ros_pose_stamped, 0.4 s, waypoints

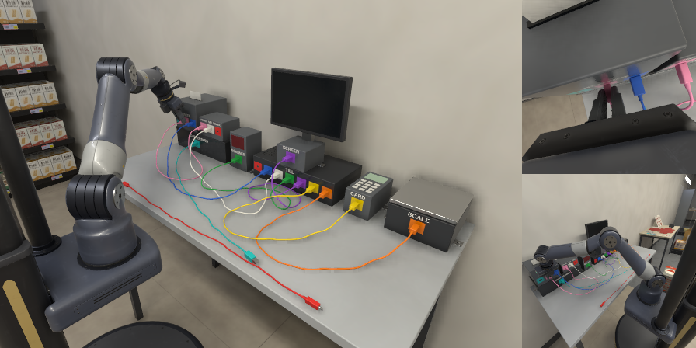R 602 403 144, 48 1 -88, 1 -100 0, 11. Base. Camera -183 -790 551, 66 61 -44, 68 -74 0
pose: {position: {x: 0.6021, y: 0.4028, z: 0.1439}, orientation: {x: -0.969, y: -0.004, z: -0.247, w: 0.003}}
gripper: {position: 0.0108}
base: {forward: 0.0000, left: 0.0000, turn_left: 0.000}

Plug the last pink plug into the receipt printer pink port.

pose: {position: {x: 0.6018, y: 0.4016, z: 0.1439}, orientation: {x: -0.969, y: -0.004, z: -0.247, w: 0.003}}
gripper: {position: 0.0218}
base: {forward: -0.0003, left: 0.0000, turn_left: 0.001}
